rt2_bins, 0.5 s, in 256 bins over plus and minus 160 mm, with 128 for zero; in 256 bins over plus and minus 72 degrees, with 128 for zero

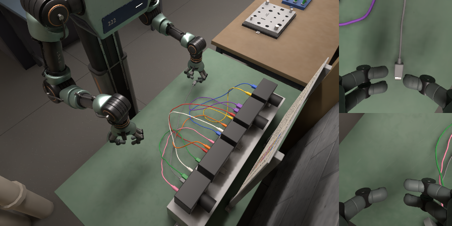R 331 -280 172, 0 0 -100, 65 76 0, 21, tips 0 -19 130, 12 19 130, -12 18 131. L 282 274 45, 4 3 -100, -97 -24 -5, 19, tips 0 19 130, 12 -18 131, -12 -18 130. Base. Camera 723 -481 954, -37 44 -82, 78 63 -2

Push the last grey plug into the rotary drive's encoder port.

0 128 128 128 128 128 128 213 128 128 128 128 128 128 128 128 128 128 129 127 128 128 128 216 128 128 128 128 128 128 128 128 128 128 128 128
